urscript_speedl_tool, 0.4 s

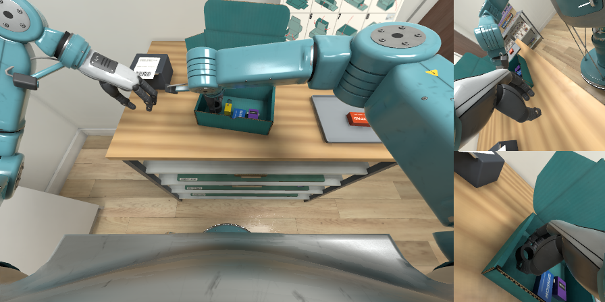R -39 398 385, 0 100 -1, 18 0 98, 35, tips 15 20 125, 21 70 125, 4 70 126. L -232 320 308, 0 100 9, -100 0 1, 29, tips 15 -25 125, 21 -69 125, 4 -69 125. Base. Head 0 62. Camera 432, 0 88 47, 100 0 0

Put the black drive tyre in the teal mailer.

speedl(in_tool([0.001, -0.001, 0.030, 0.00, 0.00, 0.00]), a=5) # right
rq_move(202) # right
set_thumb([-0.002, -0.017, 0.003]) # right
set_index([0.001, 0.010, 0.002]) # right
set_middle([-0.001, 0.005, 0.000]) # right
speedl(in_tool([0.000, 0.000, 0.000, 0.00, 0.00, 0.00]), a=5) # left
rq_move(178) # left
set_thumb([0.000, 0.000, 0.000]) # left
set_index([0.000, 0.000, 0.000]) # left
set_middle([0.000, 0.000, 0.000]) # left
set_base([0.000, 0.000, 0.000])
set_head([0.00, 0.00])
